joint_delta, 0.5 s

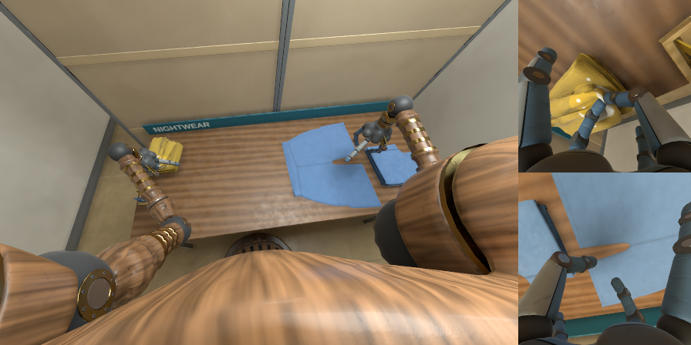R joints 88 53 -83 89 53 -96 -33, 547 -658 188, 0 0 -100, 87 50 0, 45, tips 0 -33 179, 146 0 157, 0 32 179, -146 0 158. L joints 8 16 24 90 3 -89 -36, 673 495 95, 31 0 -95, -95 8 -31, 0, tips 0 12 174, 116 0 177, 3 -7 173, -116 0 177. Torso joints 545. Base. Camera 98 -12 969, 44 -7 -89, -16 -99 0

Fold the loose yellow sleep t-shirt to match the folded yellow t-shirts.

R500500500500500500500501t500500500i500500500m500501500r500500500 L499502499505499493502500t500481487i500500500m498526479r500500500 B500500500
